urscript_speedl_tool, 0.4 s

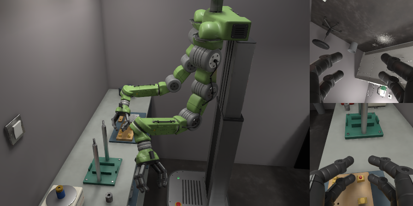R -207 840 1208, -14 59 -80, -99 -1 16, 24, tips 18 -20 146, 18 20 146, -18 19 146, -18 -19 147. L 2 755 680, 23 65 -73, 83 26 50, 66, tips 18 41 147, 18 -41 147, -18 -41 147, -18 41 147. Base. Camera 1711, 1 48 88, 100 -1 0

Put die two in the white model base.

speedl(in_tool([0.004, -0.002, 0.019, 0.11, 0.01, -0.09]), a=5) # right
rq_move(207) # right
set_thumb([0.000, 0.000, 0.000]) # right
set_index([0.000, 0.000, 0.000]) # right
set_middle([0.000, 0.000, 0.000]) # right
set_ring([0.000, 0.000, 0.000]) # right
speedl(in_tool([0.000, 0.000, 0.001, 0.00, 0.00, 0.00]), a=5) # left
rq_move(121) # left
set_thumb([0.000, 0.000, 0.000]) # left
set_index([0.000, 0.000, 0.000]) # left
set_middle([0.000, 0.000, 0.000]) # left
set_ring([0.000, 0.000, 0.000]) # left
set_base([0.000, 0.000, 0.000])
